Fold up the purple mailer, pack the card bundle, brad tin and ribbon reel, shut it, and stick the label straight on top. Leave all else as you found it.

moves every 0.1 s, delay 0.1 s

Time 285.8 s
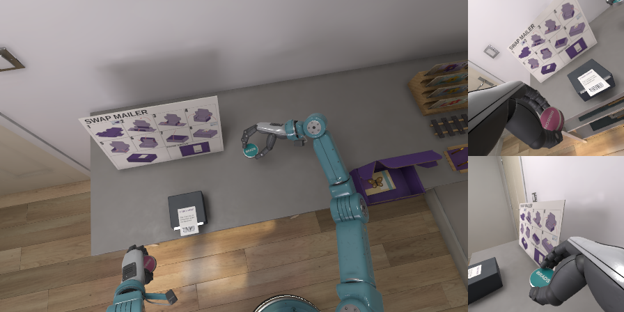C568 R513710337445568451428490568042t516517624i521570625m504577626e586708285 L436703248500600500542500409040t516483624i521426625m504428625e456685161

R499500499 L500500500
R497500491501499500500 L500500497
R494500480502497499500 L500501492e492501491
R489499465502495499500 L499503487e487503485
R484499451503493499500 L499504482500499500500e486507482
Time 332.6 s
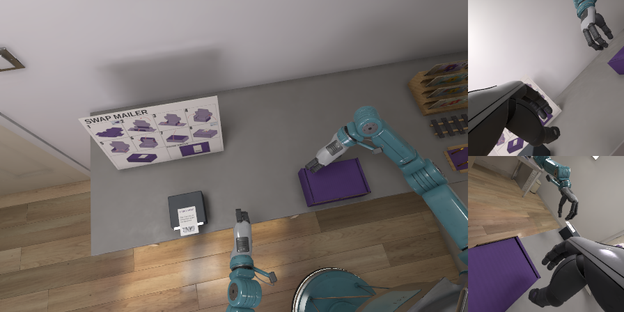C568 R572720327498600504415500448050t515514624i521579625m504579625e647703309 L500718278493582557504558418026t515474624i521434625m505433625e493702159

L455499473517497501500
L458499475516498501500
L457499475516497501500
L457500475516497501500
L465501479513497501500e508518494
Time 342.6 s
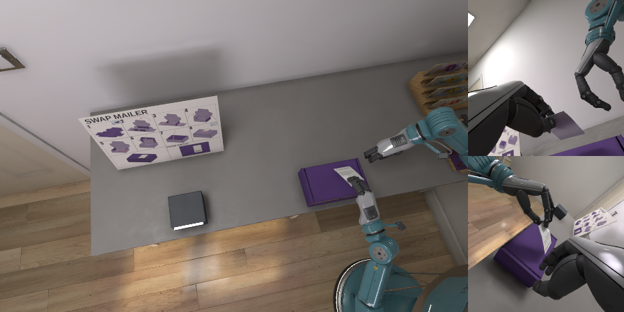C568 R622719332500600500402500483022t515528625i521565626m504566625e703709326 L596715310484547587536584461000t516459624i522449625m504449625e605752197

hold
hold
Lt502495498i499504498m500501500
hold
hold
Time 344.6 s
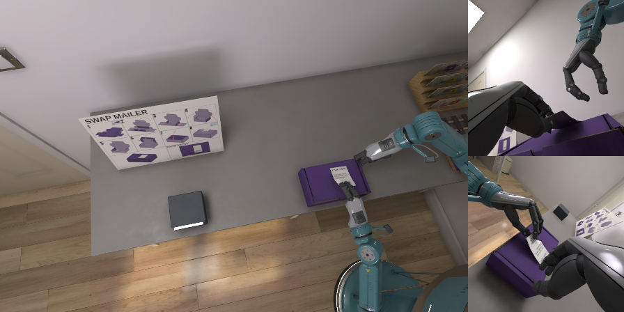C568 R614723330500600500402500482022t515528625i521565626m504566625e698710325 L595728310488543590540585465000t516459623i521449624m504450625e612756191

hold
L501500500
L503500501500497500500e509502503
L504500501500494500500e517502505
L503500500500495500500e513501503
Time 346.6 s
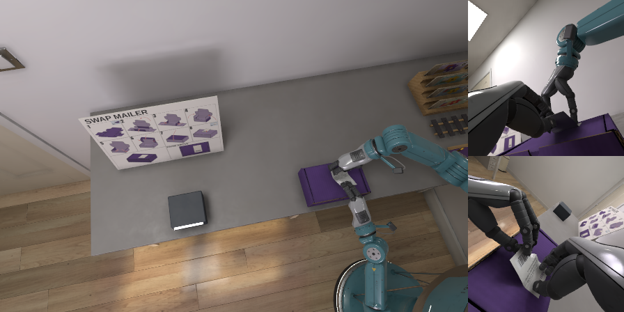C568 R595732325500600500402500483022t515528625i521565626m504566625e682712319 L596728310483543589542585467000t516459623i521449624m504449625e617757192

Lt502493498i499505498
Lt503492498
Ri500500499
Lt502494498i500504498
Lt501499499i500502499m500500499
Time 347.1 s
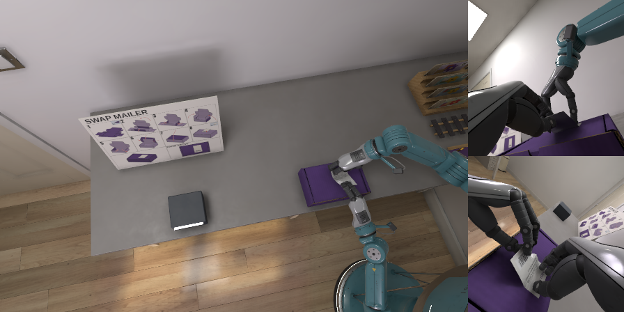C568 R595732325500600500402500483022t515528624i521565625m504566625e682712319 L596728310483543589542585468000t516459624i520448624m504450625e617757192

Lt500501500i500499500m500499500
Ri500500501m500499501 Lt500502500m500498500
Lt500502500i500498500m500498500
Lt500503500i500497500m500497500
Lt500506500i500494500m500493500
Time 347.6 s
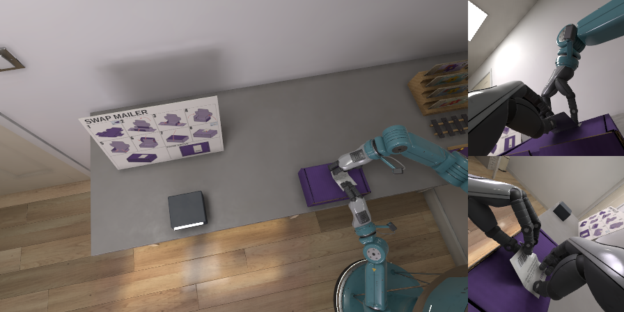C568 R594732325500600500402500483022t515528624i521565626m504565625e682712319 L596728310483543589542585468000t516461624i521447624m504448625e617757192

Ri500501500 Lt500508500i500494500m500491500
Lt500508501i500495501
Rm500501500 Lt501507501
Rt501501500 Lt501505501i500498501
hold
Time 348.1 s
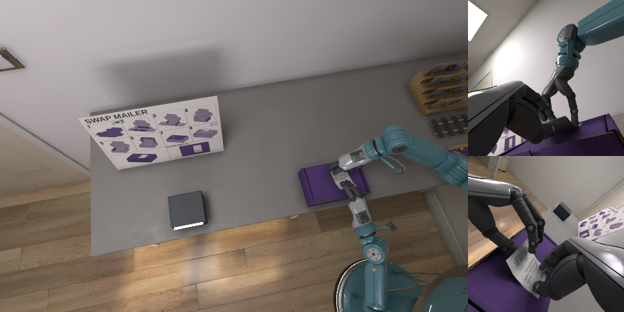C568 R594732325500600501402500483022t515528625i521565626m504565625e682712319 L596728310483543589542585468016t514470624i521440625m504439625e617757192

hold
Ri500499500 Lt502501500
Lt503501500
Rt501501500 L500500499t503500500
L501500497e494501496
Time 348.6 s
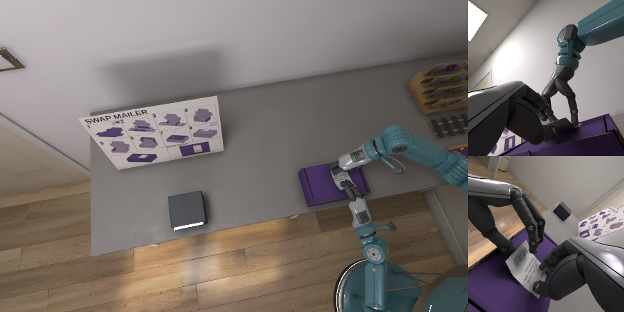C568 R595732325500600500402500483023t515528624i521566626m504565625e682712319 L596728310483543589542585468018t514472624i521439625m504438625e617757192

L501499494t503499501e491501494
Rm501501501 L502496491e491501492
Ri500500499 L502495489t501497500e493501491
Rt501499500 L501497489t499496499e495501490
L501494485500500500500e494502487
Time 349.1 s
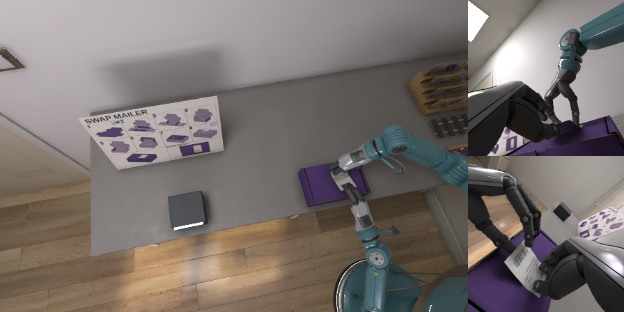C568 R594733325499600500402499483019t516530624i521564625m505565625e682712319 L597727306483542589542585468018t517471625i521439626m504438625e613758189

L500489478e490502483
Rt500498501i500502501m499501501 L492486472t499499500e482500479
Rt500502500i500499500m499500500 L484485470e476497476
Rt500507499i499496499m499498500 L481488475
Rt500508498i499495498 L483492483
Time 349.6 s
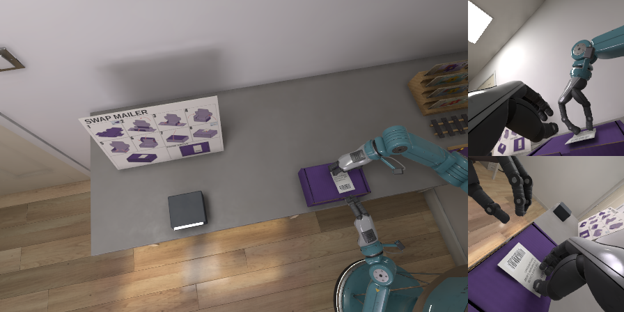C568 R594733325499600500402499482020t516530624i521566625m505564625e682712319 L595721295483542589542585468014t516468624i521439626m504438625e606758179

R501509501i500497499 L490496493e495499493
R500507501t500504499 L496499499e502501499
R502505496t500500501i500501501
R503504491t500497501i500502501m500501501
R504504485t500496501i500502501
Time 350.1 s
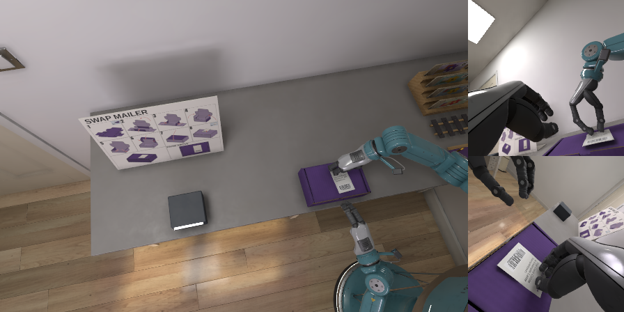C568 R594733325499600500402499483011t516536622i521562624m504562624e682712319 L589718288483542589542585468014t515468624i521439626m504438625e602757175

R504504482t500495501m500503501
R504505481
R504505481
R505505481t501497501
R505504482
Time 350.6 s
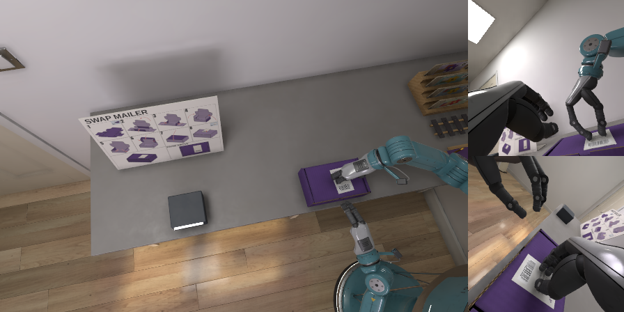C568 R596733317499600500401499483016t514533623i521563625m504564625e684715318 L589718289483542589542585468014t515468624i521439626m504438625e602757175

R504504485
R503504488i500501501
hold
R501503497i500501500
hold
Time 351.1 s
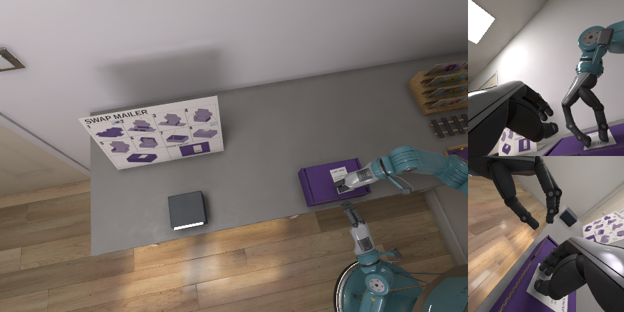C568 R597733309500600500401500483018t514531624i521564625m504564625e685717318 L589718288483542589542585468014t515468624i521439626m504438625e602757175

Rt501498500
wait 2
Rt501499500 L499501500
Rt501501500i500499500
Rt501503500i500498500
Rm500499500
hold
Rt501500500m501500500
R500503501t500499500i500501500m500501500
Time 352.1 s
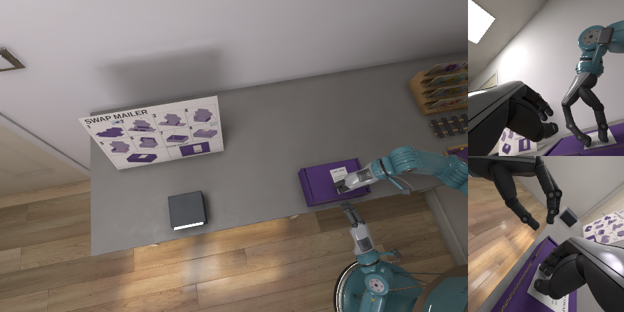C568 R597733309500600500402500483016t515532624i521563625m504563625e684717318 L589718288483542589542585468014t515468624i521439626m504438625e602757175

R500504503
R499504507t500498500
R499504511t500498501m500501501
R498504514
R498504516
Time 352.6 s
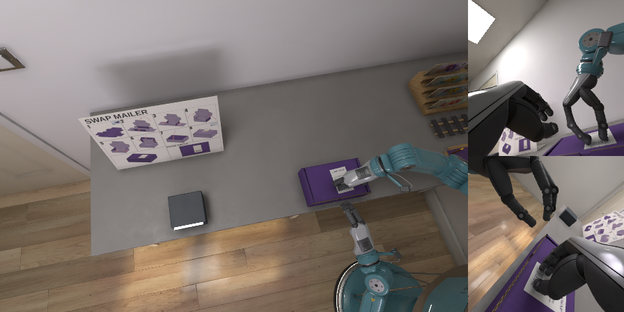C568 R597733311500600500402500482017t516531623i521563625m504564624e684716318 L589718288483542589542585468014t515468624i521439626m504438625e602757175

R498504516
R498504516i500501500
R498504514
R499505512
R500505509
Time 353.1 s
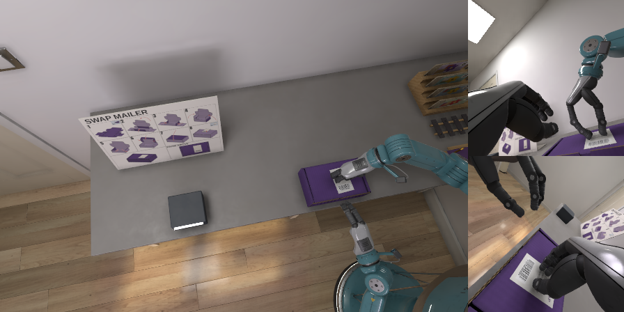C568 R595733318500600500402500483018t518531624i521564625m504564625e683714318 L589718288483542589542585468014t515468624i521439626m504438625e602757175

hold
hold
hold
R501498502t497496501i500502501m500503501 L496499500t500506500i500494500m500494500
R504489503t497489501i500509501m500510501 L492498499t500511500i500488500m500489500
R512478503t499482500i500516500m500517500 L487496498t500516500i500484500m500484500
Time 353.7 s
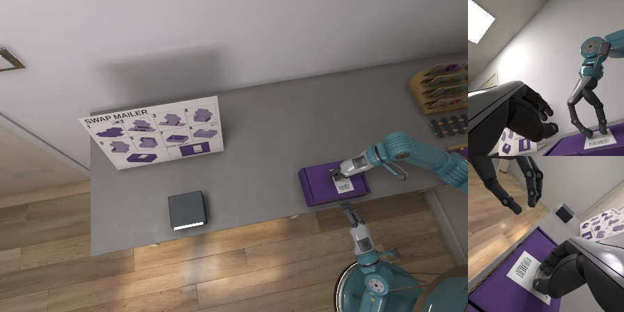C568 R595733319500600500402500483018t517531624i521565625m504564625e683714318 L589718288483542589542585468015t515468624i521439626m504438625e602757175

R523472504t500482500i500517500m500517500 L482494496t500517500i500483500m500483500
R536475507 L477493495t500513500i500488500
R545480509 L472492495
R551483509 L470491495
R552483509 L471491495
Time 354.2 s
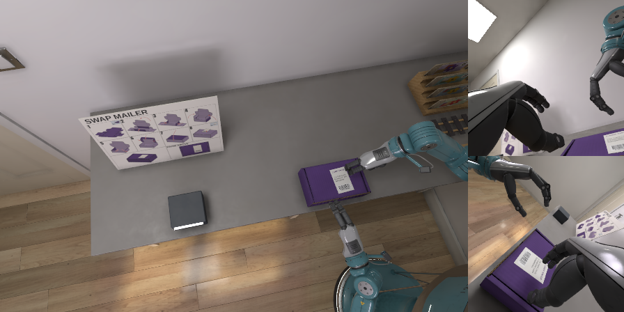C568 R610720322500600500401500483059t515510625i521584626m504584625e693711323 L578715287483543589542585468058t515490625i521417626m504417625e592753173

R550484509 L475493495
R545486509e539492506 L479494496
R535489507 L485496498
R523492504 L490498499
R511497502 L495499499
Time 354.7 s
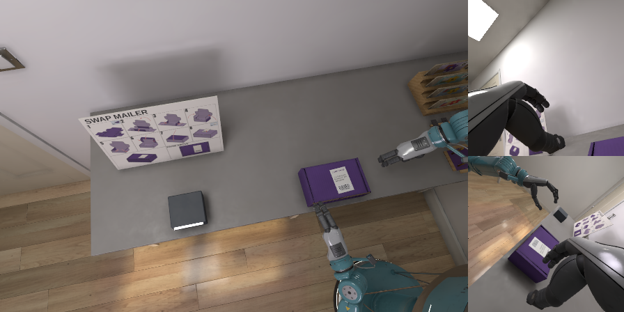C568 R635712327500600500401500483060t515509625i521584626m504584625e714708327 L566711285483542589542585468060t515491625i521416626m504416625e583747170

hold
hold
hold
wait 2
R499500500 L501500500
hold
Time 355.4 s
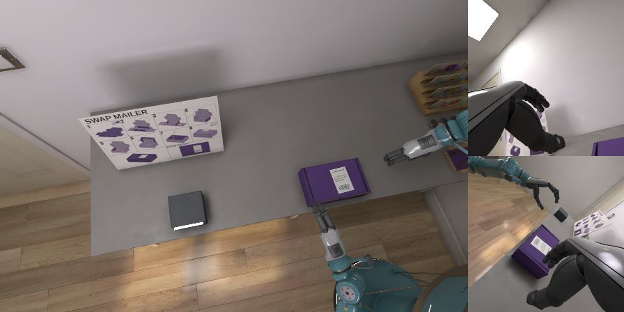C568 R637712327500600500402500483060t515509625i521584626m504584625e716707327 L564711284483542589542585468060t515491625i521416626m504416625e583746169

hold
hold
hold
hold
hold
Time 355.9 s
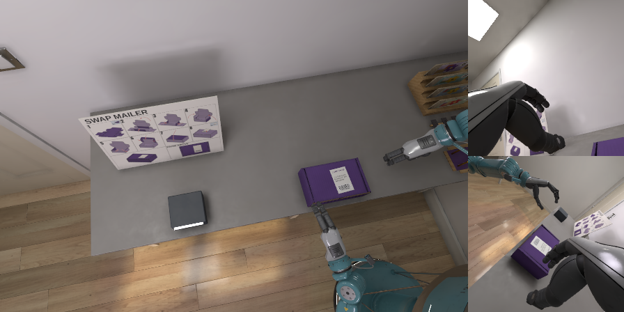C568 R637712327500600500402500483060t515509625i521584626m504584625e715707327 L565711284483542589542585468060t515491625i521416626m504416625e583746169

hold
hold
hold
hold
hold
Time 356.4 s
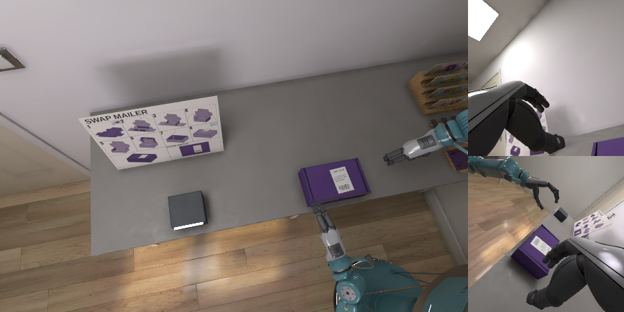C568 R637712327500600500402500483060t515509625i521584626m504584625e715707327 L565711284483542589542585468060t515491625i521416626m504416625e583747169

done
